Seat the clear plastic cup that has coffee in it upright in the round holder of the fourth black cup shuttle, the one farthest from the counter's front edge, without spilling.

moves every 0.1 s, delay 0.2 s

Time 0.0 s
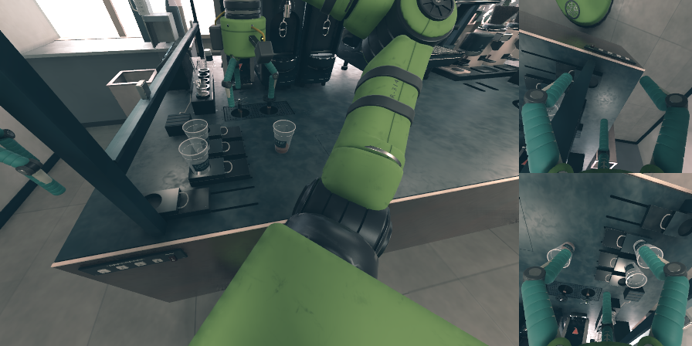C548 R490546354500600500445500416102e553512334 L415548285500600500445500416102e413505216

hold
R502501501500502500500
R505503504501505501500
R512507509502512503500
R519512515503520506500
R527517522503529508500e531531499
R532520526503534510500e536530493
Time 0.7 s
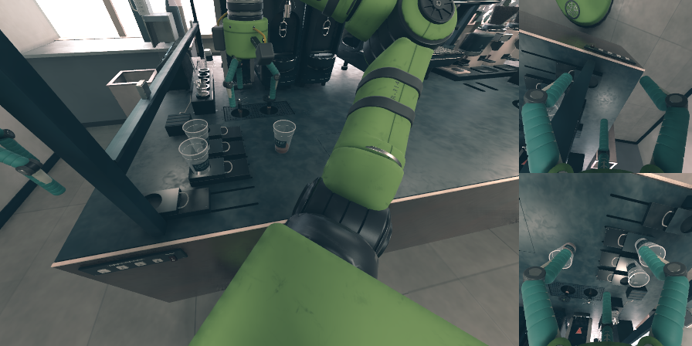C548 R493547355498600501439500421102e557516335 L415548285500600500445500416102e414505216

R534522528502537511500e538522484
R535523528501538512500e539520479
R536523528500539513500e537514474
R538523529500539514500
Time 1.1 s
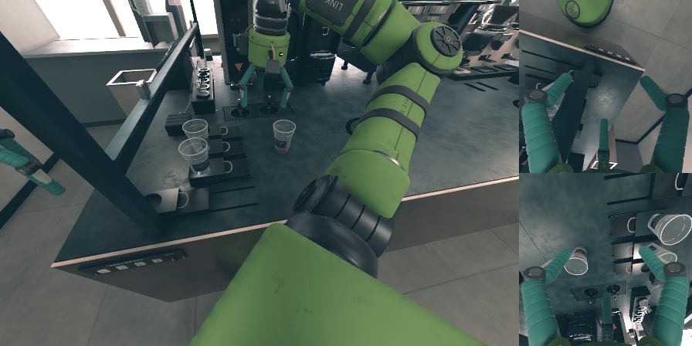C548 R502554364488599507414493449102e569525331 L415548285500600500445500416102e413505216

R539524530498540514500
R539524530497540515500
R539524530496540516500
R538524530495539517500
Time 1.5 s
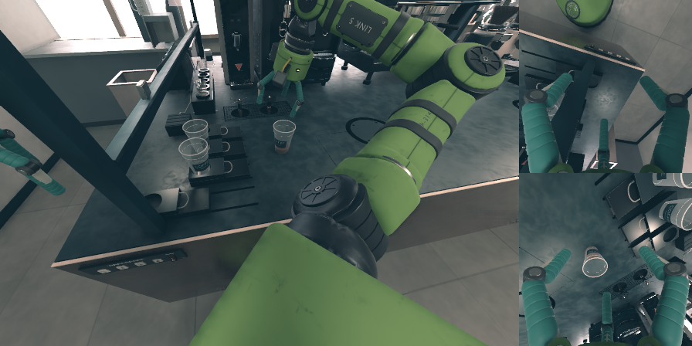C548 R515562373477596514403478491102e580528322 L415548285500600500445500416102e413505216

R537526531494538518500
R533530531493537518500
R524533530492536518500
R512535526492533517500
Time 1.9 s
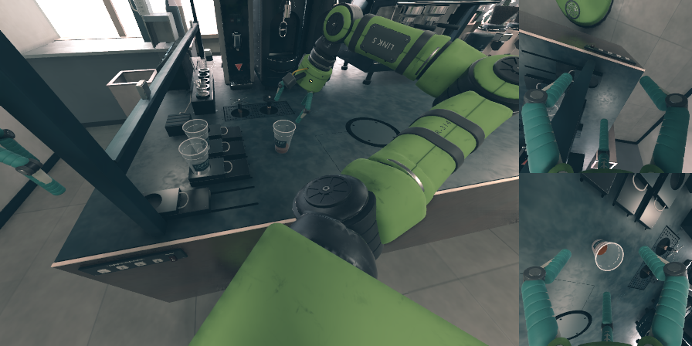C548 R527570384465592520415460535102e586530315 L415548285500600500445500416102e413505216

R502532520493527515500
R495525512494519511500
R494515506496512507500
R496507502
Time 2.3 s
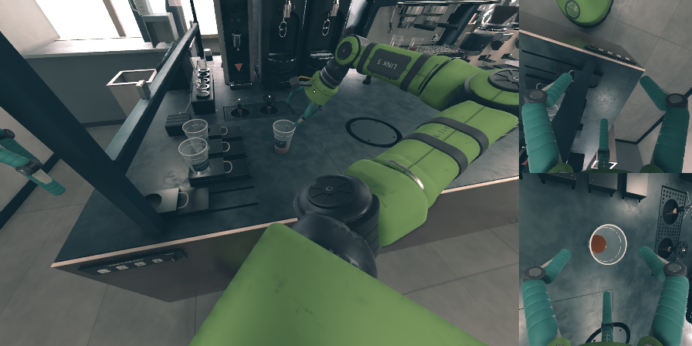C548 R531581392457586526443451566102e587533314 L415548285500600500445500416102e413505216

hold
hold
hold
R498505502
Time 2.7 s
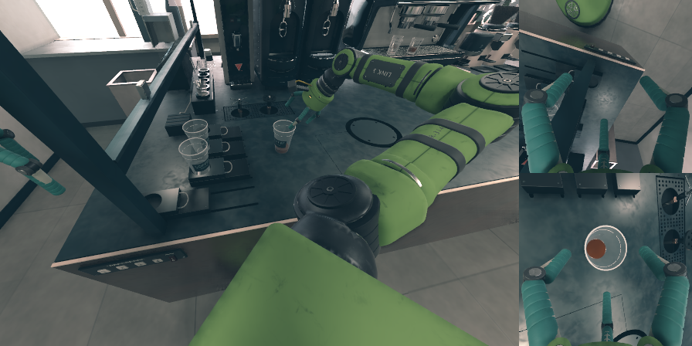C548 R530584393455585527450451571102e587534315 L415548285500600500445500416102e413505216

R495510504
R490522508
R485531512501500500500
R481539514
R480540514
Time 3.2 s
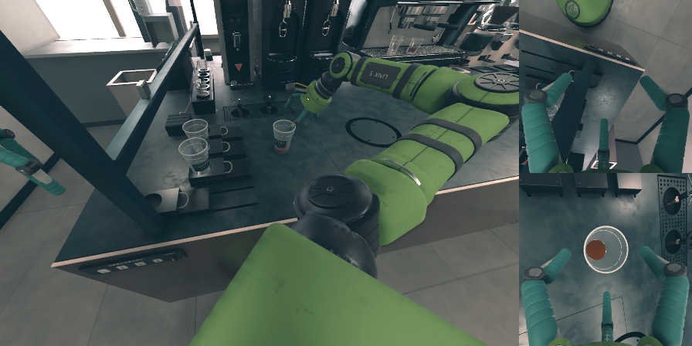C548 R528588394455585527450451571102e585535318 L415548285500600500445500416102e413505216

R483533511
R488523507
R493512504
R498505501
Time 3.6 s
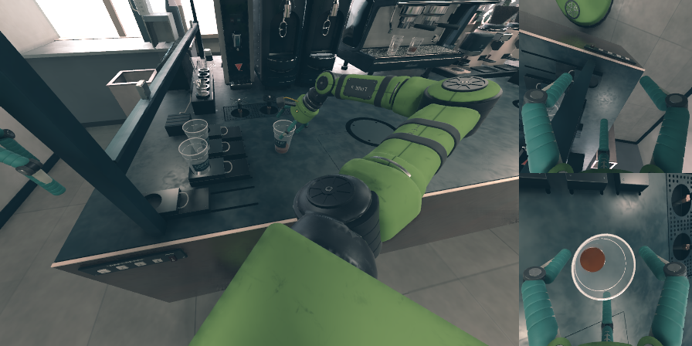C548 R522600398455585528450450571102e582538324 L415548285500600500445500416102e413504216

hold
R500500500500500500495
R500500500
hold
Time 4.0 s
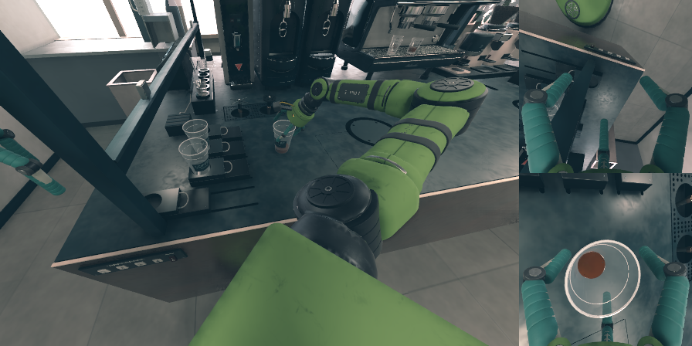C548 R521602399455585528450450571102e581539325 L415548285500600500445500416102e413505216

hold
R500500500500500500483
hold
hold
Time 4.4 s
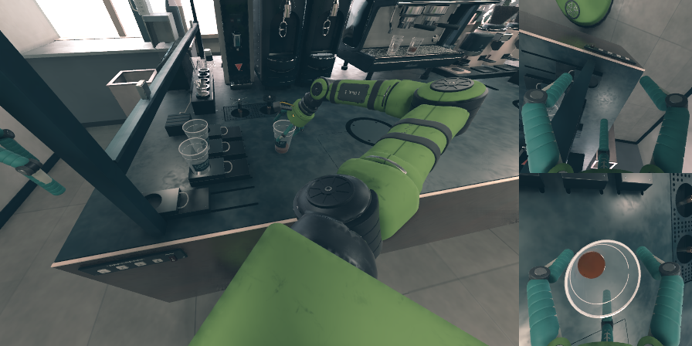C548 R521602399455585528450450571094e581539325 L415548285500600500445500416102e413505216

hold
hold
hold
R500496500500501500500
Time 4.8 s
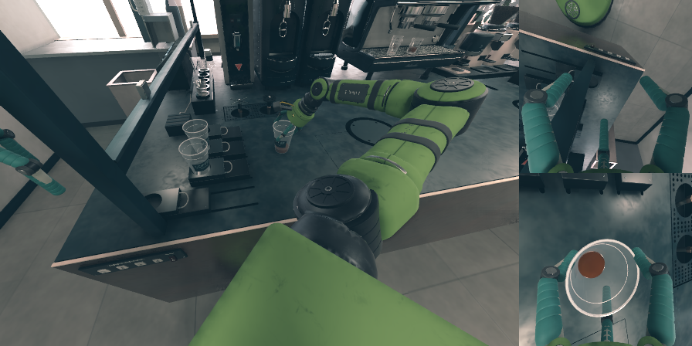C548 R521602399455585528450450571084e581539325 L415548285500600500445500416102e413505216

R500490500500502500500
R499479501500503500500
R496469502500505500500
R486459505500507500500
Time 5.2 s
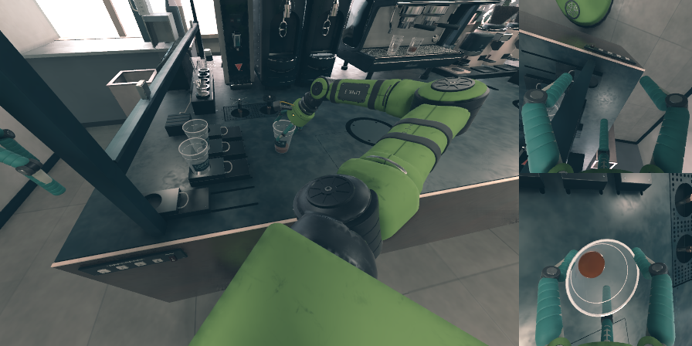C548 R521600399455585528451450571084e581538324 L415548285500600500445500416102e413505216

R473455508500508500500
R458463513500509500500
R446475517500510500500e473512531
R439488520500510501500e466526538
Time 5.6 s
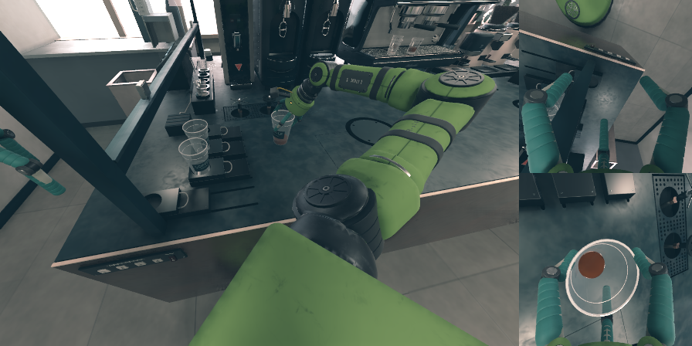C548 R516587401458585532456450575084e578535327 L415548285500600500445500416102e413505216

R436496521501510501500
R436499521501510501500
R436500521501511500500
R436500521501511500500
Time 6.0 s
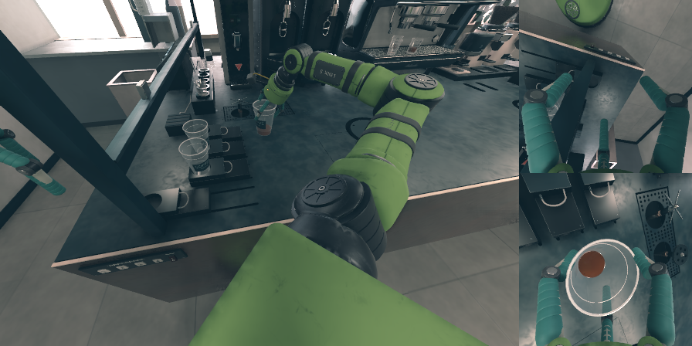C548 R496583407461585536464451579083e566545340 L415548285500600500445500416102e413505216

R436500521501511500500
R436500521501510500500
R437500520501510500500
R443500517501508500500
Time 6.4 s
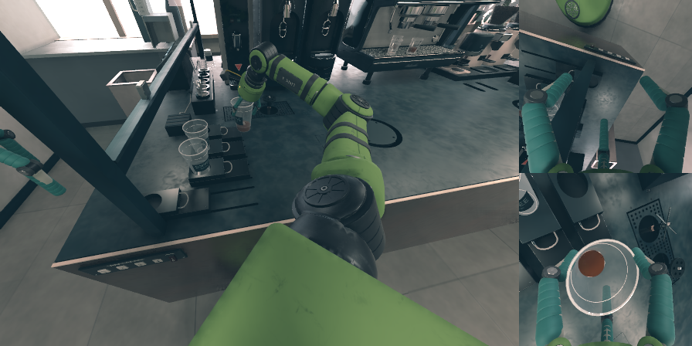C548 R475584414466585540474451583083e542559350 L415548285500600500445500416102e413505216

R452499513501507500500
R466499510501505500500
R478499507
R490499504501502500500
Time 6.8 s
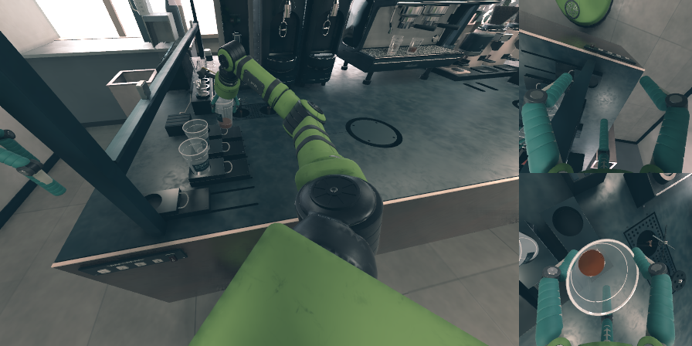C548 R457584419470585543483451585083e522561352 L415548285500600500445500416102e414505216

hold
hold
hold
R500500500
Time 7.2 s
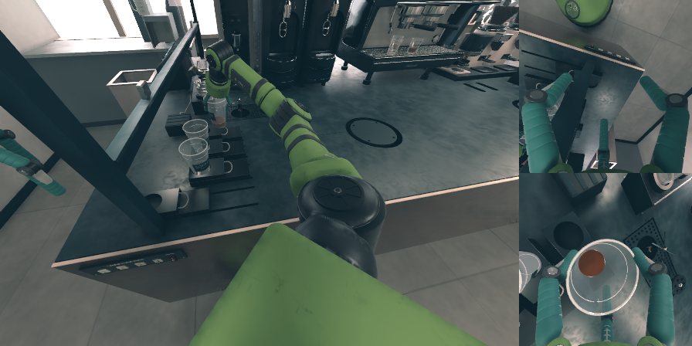C548 R453584421471585544485450585083e518560352 L415548285500600500445500416102e413505216

hold
R494500499
R484500497
R472499494500499499500
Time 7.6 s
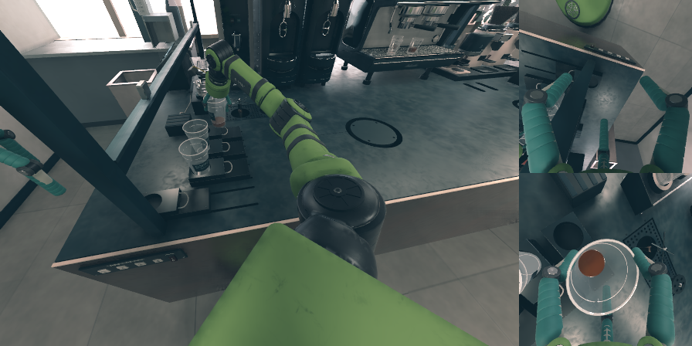C548 R453584421471585545485450585083e518560352 L415548285500600500445500416102e413505216

R465499492
R463500491500499498500
R466501492
R471504494500500499500
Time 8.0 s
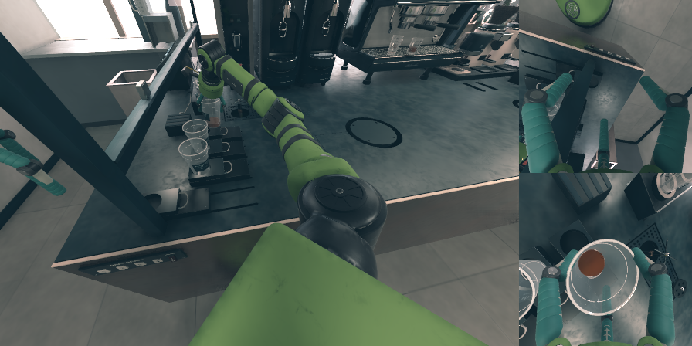C548 R445584419472585544484450585083e509559350 L415548285500600500445500416102e413505216

R478509496
R485514497
R492519498
R496520499
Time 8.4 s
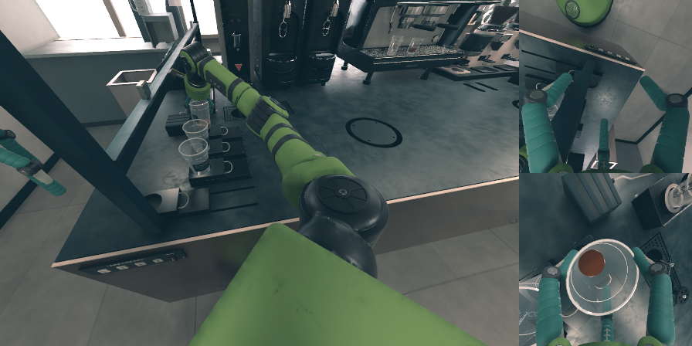C548 R435585417473586544483451585083e501558349 L415548285500600500445500416102e413505216

R499518500
R501515500
R501511500
R500508499
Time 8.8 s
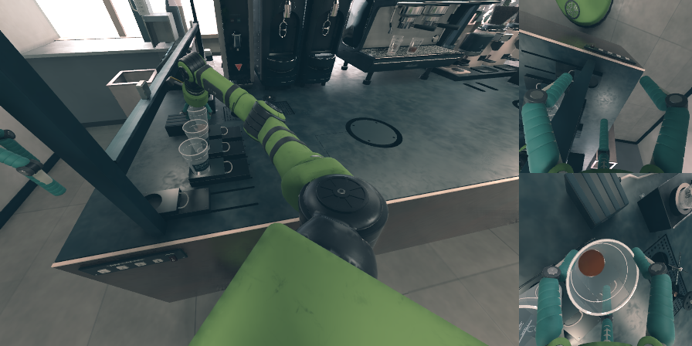C548 R434592416473586544483451585083e501561348 L415548285500600500445500416102e413505216

R500505499
R500503500
R500501500
hold
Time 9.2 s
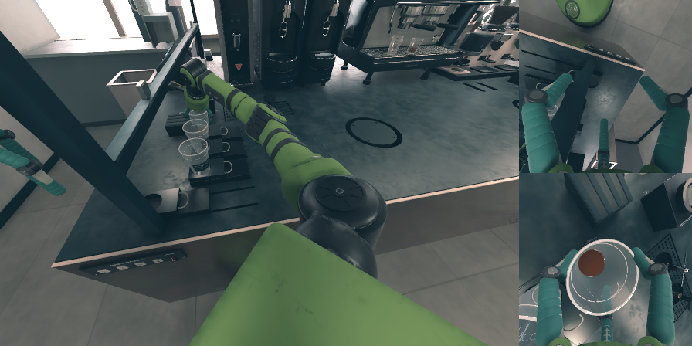C548 R434594416473586544483451585083e502562348 L415548285500600500445500416102e413505216

hold
hold
hold
R500501500500500500519
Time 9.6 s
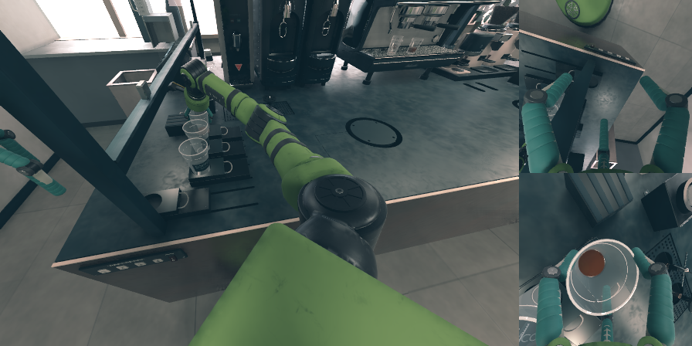C548 R434594416473586544483451585083e502562348 L415548285500600500445500416102e413505216

hold
hold
hold
R501498499
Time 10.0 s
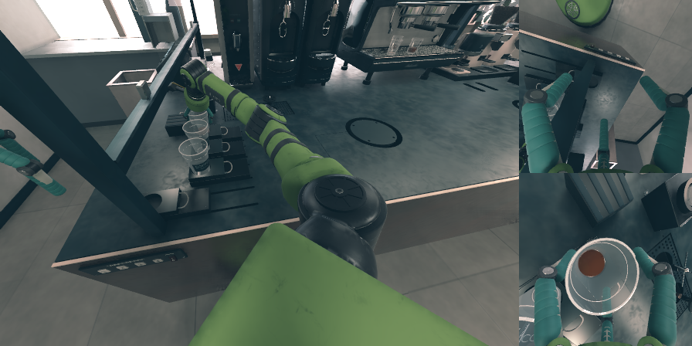C548 R434595416473586544483451585102e502563348 L415548285500600500445500416102e413505216

R502494497
R504486493
R507477489
R511467484
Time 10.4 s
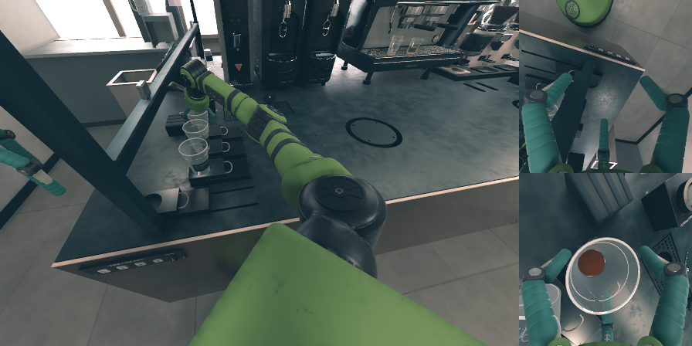C548 R434594416473585544483451585102e503562349 L415548285500600500445500416102e413505216

R515459480
R519455477
R523455478499500500500
R525458480
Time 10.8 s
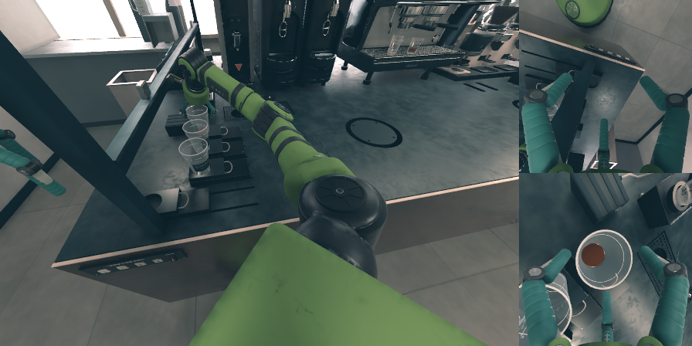C548 R438583411472585544483450585102e509560350 L415548285500600500445500416102e413505216

R526462483
R523470487
R518478491
R511487495
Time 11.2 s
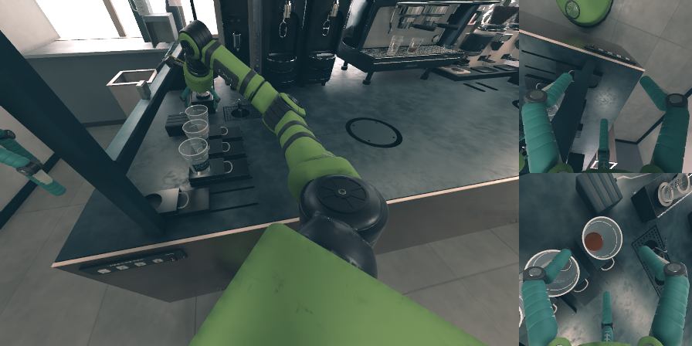C548 R446569404472585544483450585102e516556352 L415548285500600500445500416102e413505216

R505494497
hold
hold
hold
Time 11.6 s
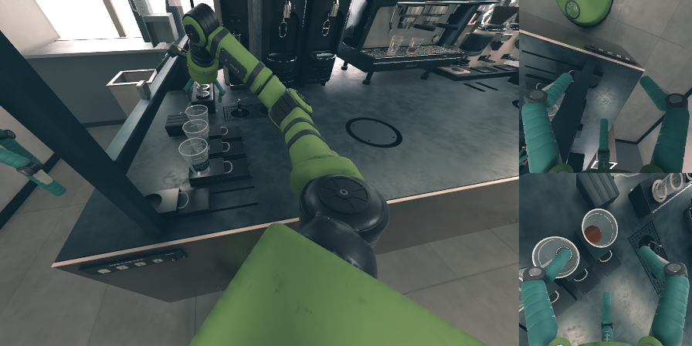C548 R449565402473586544483451585102e517555352 L415548285500600500445500416102e413505216

hold
hold
hold
hold
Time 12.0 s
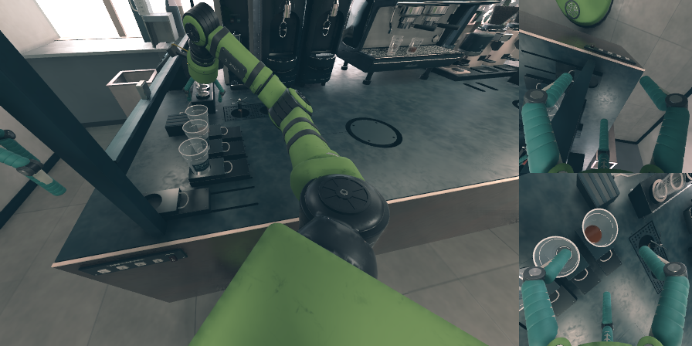C548 R449565402473586544483451586102e517555352 L415548285500600500445500416102e413505216

hold
hold
hold
hold
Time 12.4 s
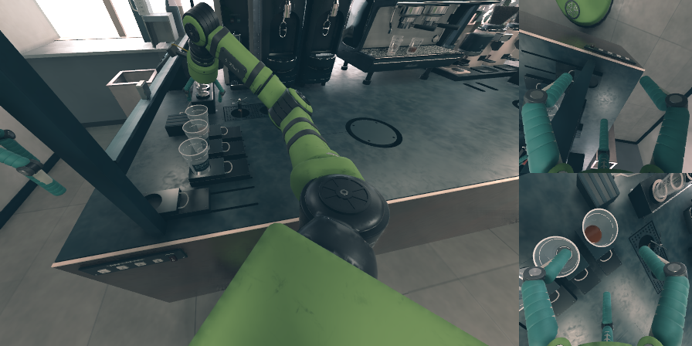C548 R449565402473586544483451586102e517555352 L415548285500600500445500416102e413505216

done
